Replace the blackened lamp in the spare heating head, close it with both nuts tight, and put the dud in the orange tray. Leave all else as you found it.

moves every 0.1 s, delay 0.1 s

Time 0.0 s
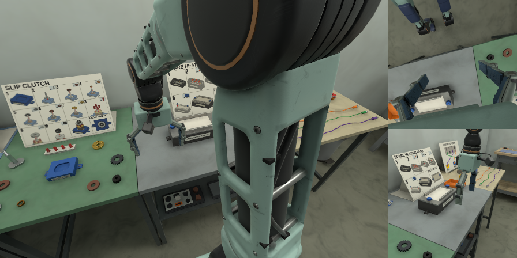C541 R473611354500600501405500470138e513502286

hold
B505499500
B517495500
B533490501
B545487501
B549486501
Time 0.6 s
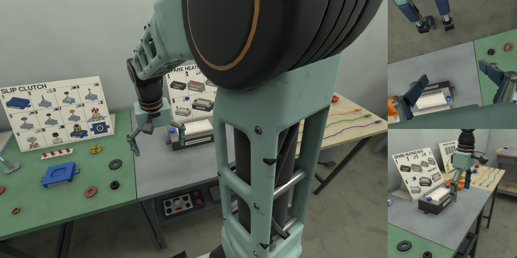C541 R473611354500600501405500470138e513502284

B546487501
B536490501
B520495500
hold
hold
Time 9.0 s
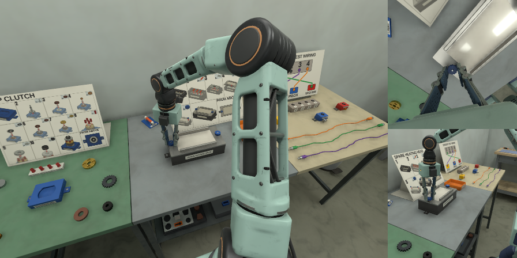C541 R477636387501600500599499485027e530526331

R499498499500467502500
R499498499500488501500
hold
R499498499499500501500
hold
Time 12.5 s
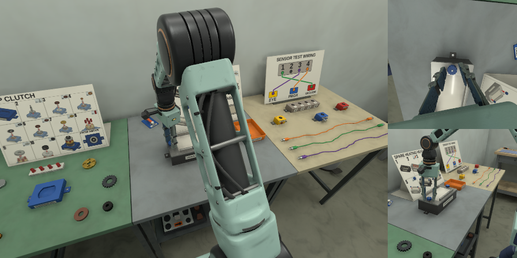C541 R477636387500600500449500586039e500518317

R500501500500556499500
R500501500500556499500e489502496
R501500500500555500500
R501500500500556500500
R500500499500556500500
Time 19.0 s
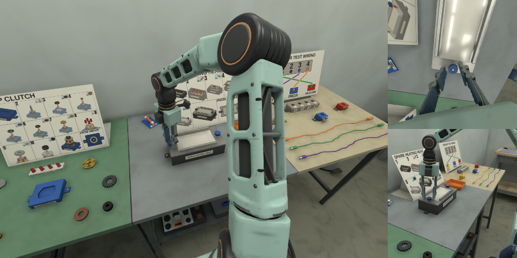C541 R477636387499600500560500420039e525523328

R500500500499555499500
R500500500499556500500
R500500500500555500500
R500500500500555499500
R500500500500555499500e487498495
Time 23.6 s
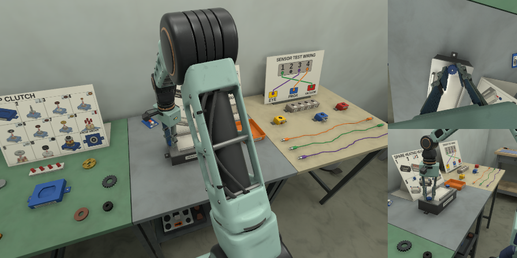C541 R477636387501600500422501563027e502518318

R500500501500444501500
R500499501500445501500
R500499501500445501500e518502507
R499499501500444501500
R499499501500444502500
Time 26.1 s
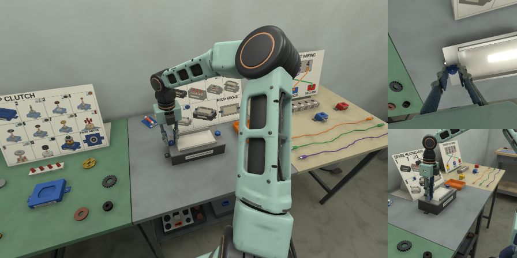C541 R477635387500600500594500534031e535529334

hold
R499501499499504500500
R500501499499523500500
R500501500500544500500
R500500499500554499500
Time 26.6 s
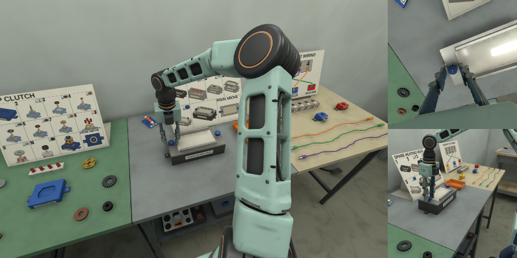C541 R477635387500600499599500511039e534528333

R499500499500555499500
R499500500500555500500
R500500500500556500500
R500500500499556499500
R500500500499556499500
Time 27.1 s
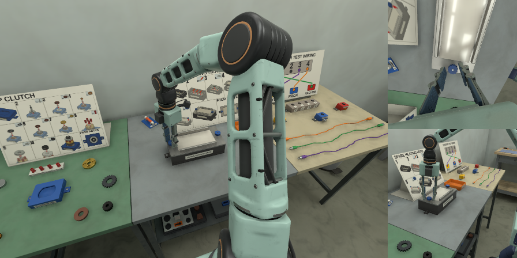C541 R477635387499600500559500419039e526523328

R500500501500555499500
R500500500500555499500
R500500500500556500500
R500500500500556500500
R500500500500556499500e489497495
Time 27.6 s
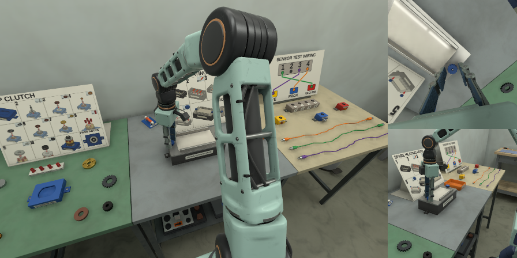C541 R477635387499600501460500408039e517520324

R500500500500555499500
R501500500499556500500
R500500499499556500500
R500500500500555499500
R500500500500556499500
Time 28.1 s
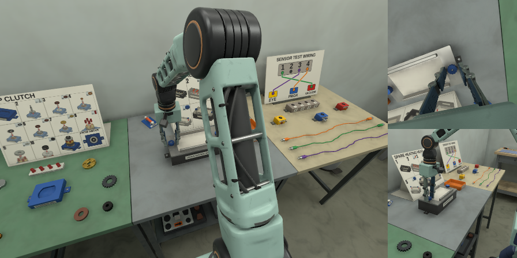C541 R477636387500600500401500489039e510518321

R500500500500555499500
R500500500500556499500
R500501500500556500500
R500501500500555500500
R500500500500555499500
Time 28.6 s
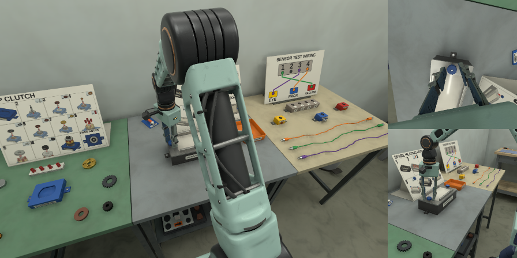C541 R477636387500600500440500580039e502518318

R499500500500556499500
R500500499500556499500
R501500499500555500500
R500500500500556500500
R500501500500556499500
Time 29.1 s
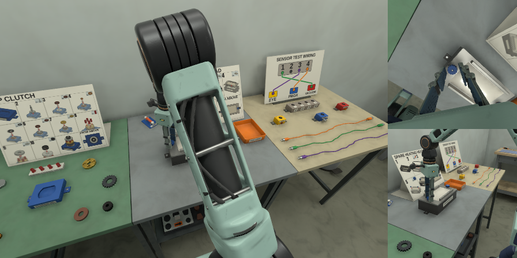C541 R477636387500600499539501592039e495519315

R500501500500556499500
R500500500500552499500e490503496
R500500500500533500500
hold
hold
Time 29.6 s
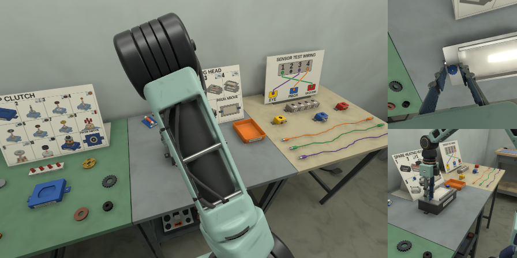C541 R477636387500600499594501534039e489521313

hold
R500500500500500500479
hold
hold
hold
hold
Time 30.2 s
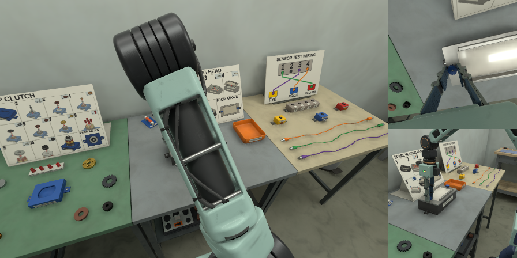C541 R477636387500600499594501534027e489521313

hold
hold
hold
R500500500500487500500
R500500500500465500500
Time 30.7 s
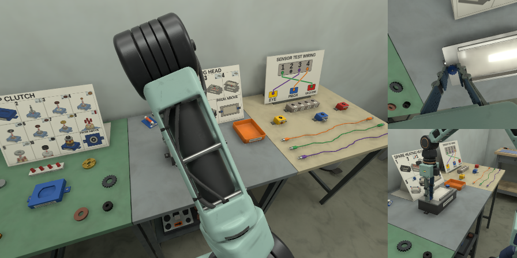C541 R477636387500600499593501536026e489521313

R500500500500450500500
R500499500500445500500
R500499500500445501500
R500499500500443501500
R500499500500444501500
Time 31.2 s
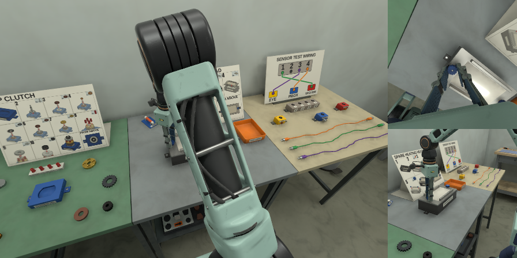C541 R477636387501600500526500597026e495519315

R500499500500444501500
R500499500500444501500
R500499501500445501500
R500499501500445501500
R500499501500445501500
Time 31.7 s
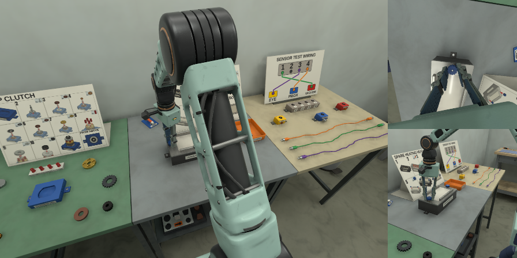C541 R477636387501600500429501571026e502518318

R500499501500443501500
R500499501500444501500
R500498501500444501500
R499498501500444501500
R499498501500445501500
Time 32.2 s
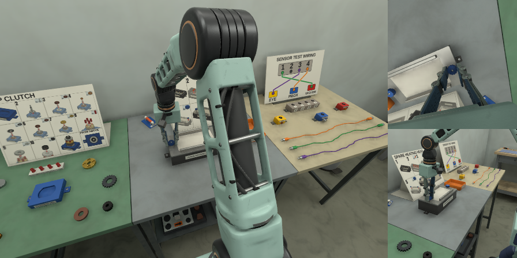C541 R477636386501600501404501473026e509518320

R499498501500445502500
R499498501500445502500
R499498501500444501500
R499498501500444501500e519505509
R499497501500445501500
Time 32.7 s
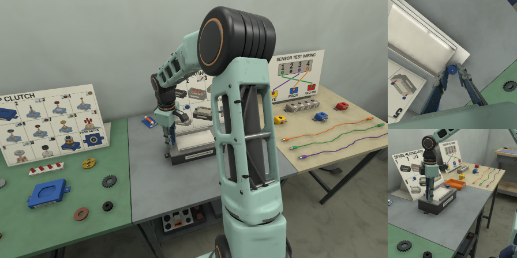C541 R477636387501600501475501403026e516519323

R499497501500444502500
R499497501499444502500
R499497501500445501500
R499497501500444501500
R499497501500445501500
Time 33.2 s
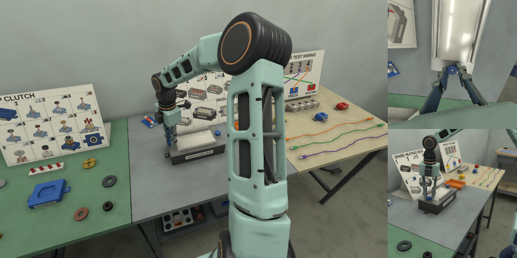C541 R477636387500600500571500430026e526523328

R499496501501444501500
R499496501501444501500
R499496501500443501500
R499496501500451502500
R500495501500465502500
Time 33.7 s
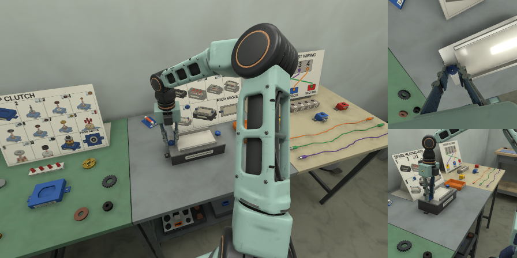C541 R477636387501600499597499525026e533528333

R500493501501477502500
R500495500501486501500
R500497500500494500500
R500499500500498500500
R500500500500500500500
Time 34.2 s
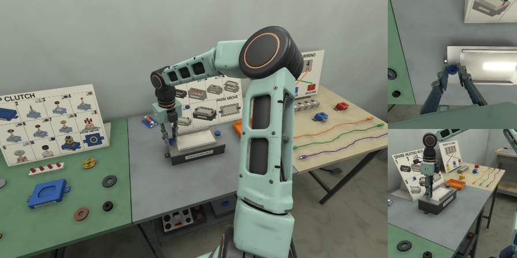C541 R477633387500600499584500554026e537529334

hold
hold
R500496500
R499490499500502500500
R495485495500510500500
R490485488499520500500
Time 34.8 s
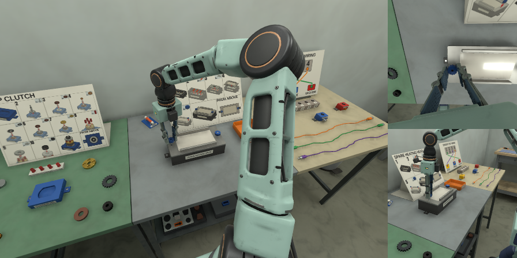C541 R477631387500600500584500554026e537528333

R485490482499533499500
R482496478499545499500
R481504478499549499500
R483510480500550499500e481491490
R486518484500550500500e482495495
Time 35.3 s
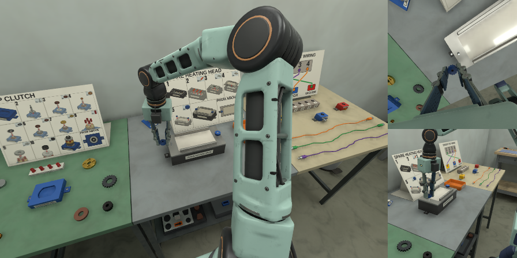C541 R469627378500600499600500491026e528520326

R490524488500549500500
R494528492499549500500
R496529495499550500500
R498529496500551500500
R499528498500547499500
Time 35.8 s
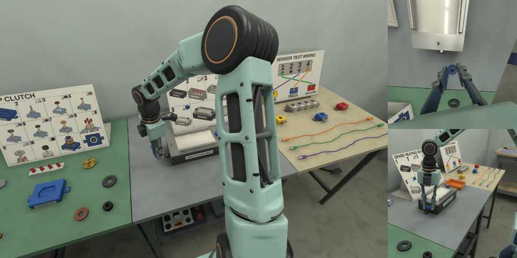C541 R464641372499600499552500414026e518520325

R500526499500537499500
R500522500500524500500
R500514500501511500500
R500507500
hold
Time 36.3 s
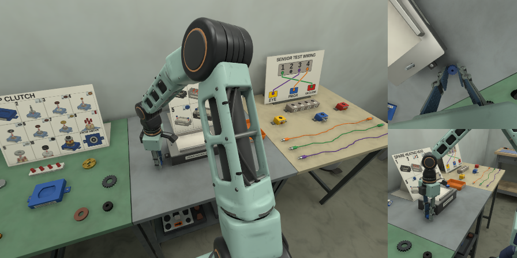C541 R463653371499600500497500400026e510523327

hold
hold
R500500500500500500518
hold
hold
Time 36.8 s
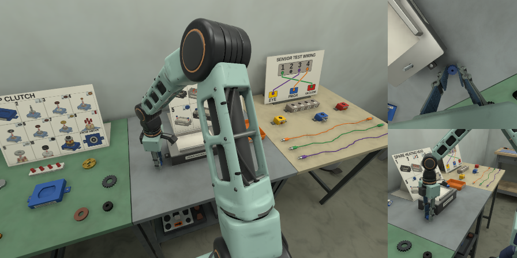C541 R463653371499600501496501400031e509524327

hold
hold
hold
R500497500500501500500
R500491500500502500500
R500483500500512500500
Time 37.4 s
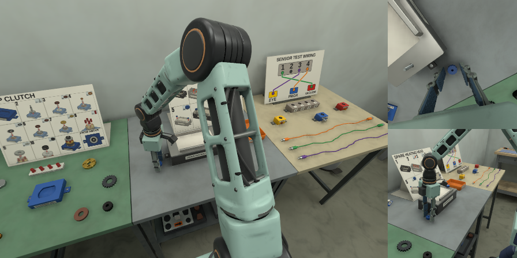C541 R463653371499600500496500400045e510523327

R501474501500528500500
R502469502500542500500
R504468502499548500500
R508468504499552499500
R512471506499551499500
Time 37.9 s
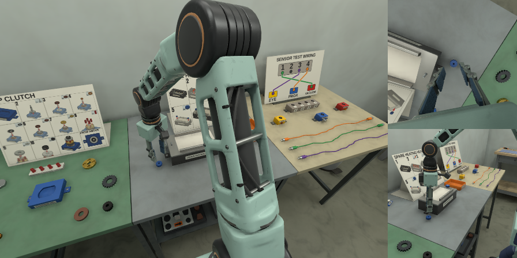C541 R465638372499600501435500424045e509516318

R516474508500552499500
R521479510500551500500
R525484513500552500500
R528489514499553500500
R528495514499551499500
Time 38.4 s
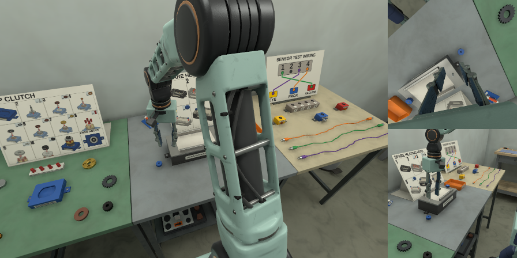C541 R476626377500600501401500512045e509511310

R531498515500552499500
R530500515500551499500e503502504
R530500515500552499500
R531501515500552499500
R530500515500552500500
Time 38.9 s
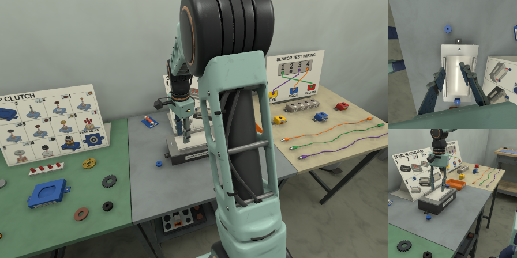C541 R492625385501600500454501589045e509512311

R530500514500552500500
R531500515500553499500
R529500515500552499500
R530501515500552499500
R531501515500552499500
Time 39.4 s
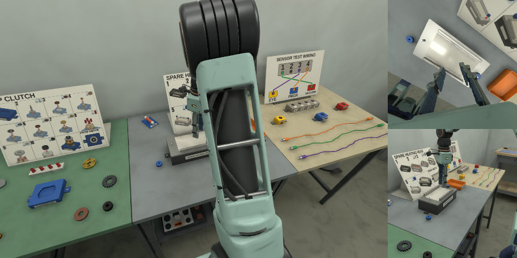C541 R508624393500600499548501587045e509515315

R531500515500552499500
R530500514500552499500
R530501515501552499500
R527504513501544499500
R522508510500531499500
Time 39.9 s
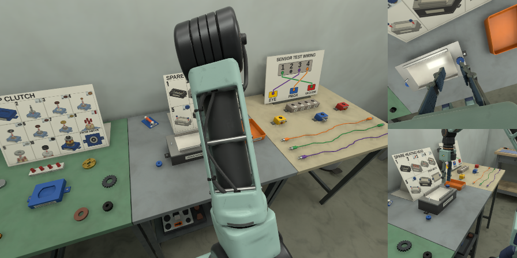C541 R523625400500600499598501519045e507520322

R513510506500516500500
R506508503500506500500
R501504501
hold
hold
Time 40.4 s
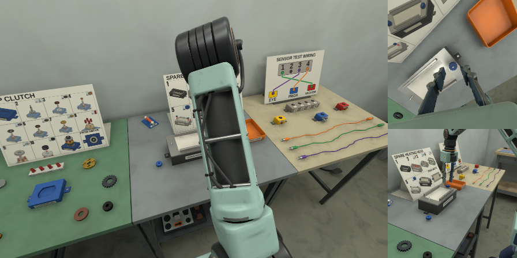C541 R530629403499600499599501488045e507524327

hold
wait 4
R501505499500501500500
R502510498
R502515498500501500500
R501516499
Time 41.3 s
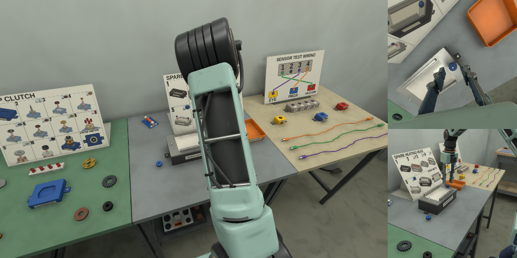C541 R530631403500600499599500487045e507524327

R500512500
R499506500e494504502
R500502500e493503501
Re497501500
hold
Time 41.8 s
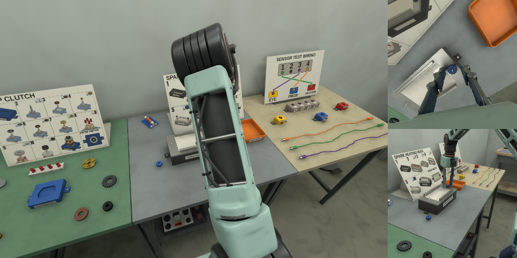C541 R530636403500600499599500487045e505527329

R500500500500500500473
hold
hold
hold
hold
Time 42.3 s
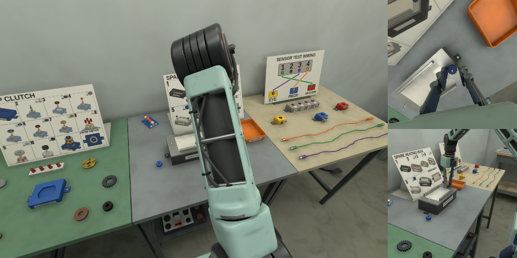C541 R530636403499600499599500487028e505527329

hold
hold
hold
R500500500500477500500
R500500500501454500500
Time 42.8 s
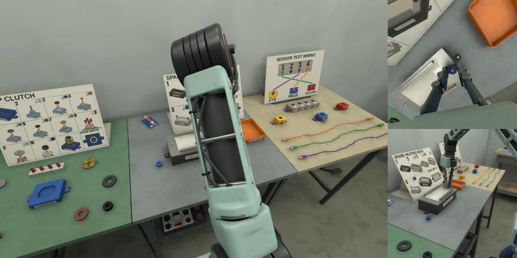C541 R530636403499600499599500487027e505527329

R500500500501444500500
R500500500500445500500
R501500500500444501500
R501500500500444501500
R501500500500443501500
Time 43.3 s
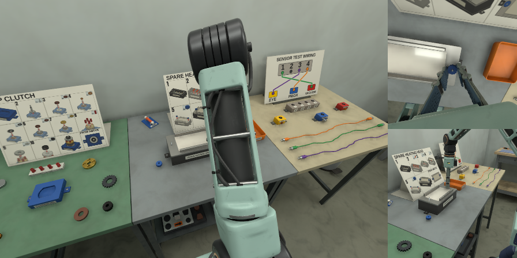C541 R530636403501600499568500573027e512524328

R501500500500443501500
R501500500500444501500
R501500500500445501500
R500499500500444500500
R500499500500445500500
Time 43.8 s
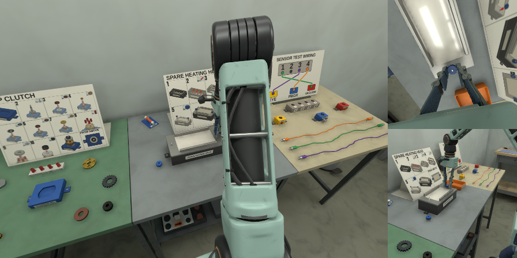C541 R530636403501600500470500595027e521522327

R500499501500444500500
R500499501500444501500
R500499501500443501500
R500499501500443501500
R500499501501444501500
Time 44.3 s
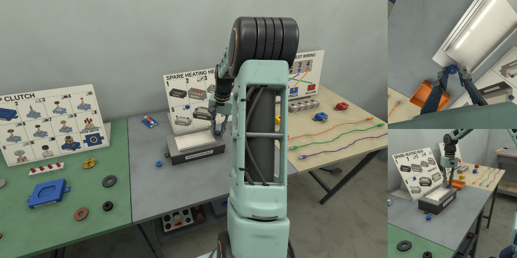C541 R530636402501600500402501522027e528522327

R500499501501445501500
R500499501501444501500e520502499
R499499501500444501500
R499499501500444501500
R499499501500445501500
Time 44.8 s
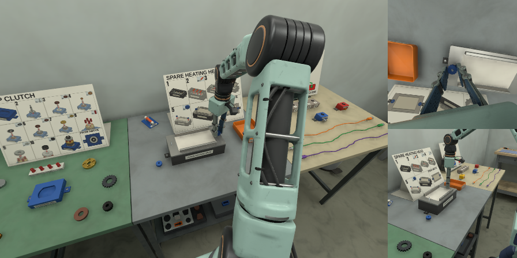C541 R530636402501600500433501426027e537523327

R499499500500444502500
R499499500500443502500
R499498500500443501500
R499498500500445501500
R499498500500445501500
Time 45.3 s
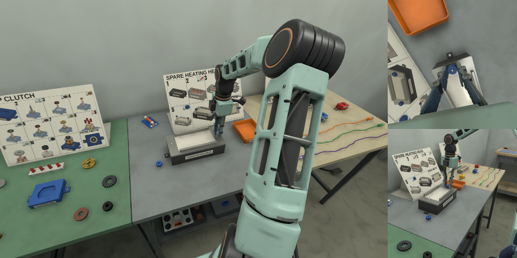C541 R530636402500600500530500405027e546525327

R499498500500444501500
R499498500501443501500
R499498500501447501500
R499498500501467501500
hold
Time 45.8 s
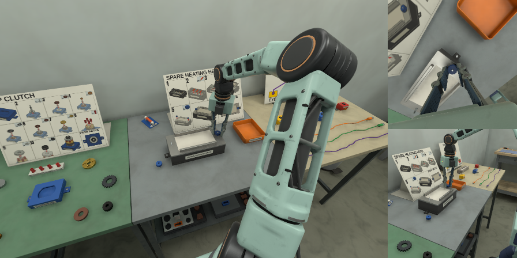C541 R530636403501600499597499477027e554529327

R499498500500498501500
hold
hold
R499498500500500501514
R499498500500500501512
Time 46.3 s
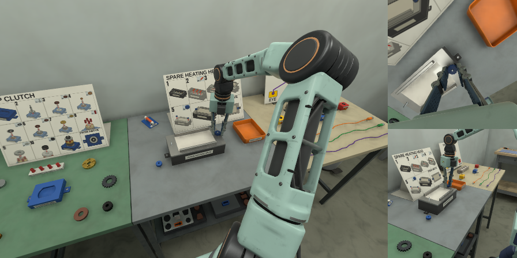C541 R530636403501600499599499487027e555529328

hold
R501500499
R501501499500504500500
R501501499500524500500
R500501500500545500500e491495499
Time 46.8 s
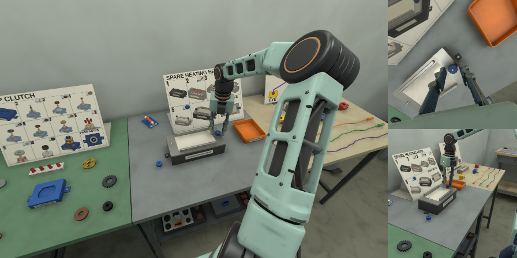C541 R530635403500600499599500485039e555529327

R500500500500554500500
R500500500499555500500
R500500500499556500500
R500500500499555499500
R500500499499556499500
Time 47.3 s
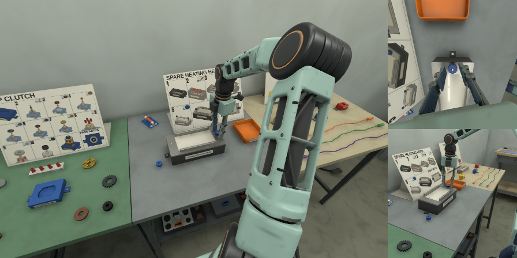C541 R530635403499600500554500416039e548526327

R500500500500555500500
R500500500500556500500
R500500500499555499500
R500500501499555499500
R500501500500555500500
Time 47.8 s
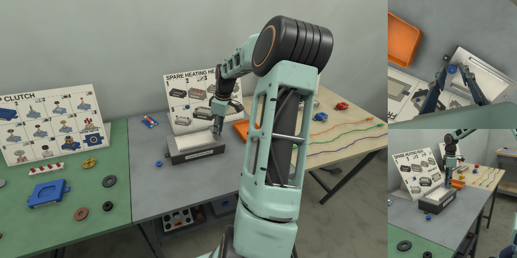C541 R530635403500600501445500417039e538523327

R500501500500556500500
R500500500499556499500
R500500500499555499500
R500500500500556500500e488499500
R500500500500556500500
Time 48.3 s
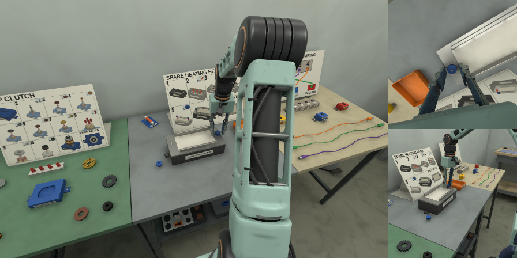C541 R530636403500600500400500505039e530522327

R501500500500556500500
R500500500499556499500
R500500499499555499500
R500501500500555500500
R500500500500555500500
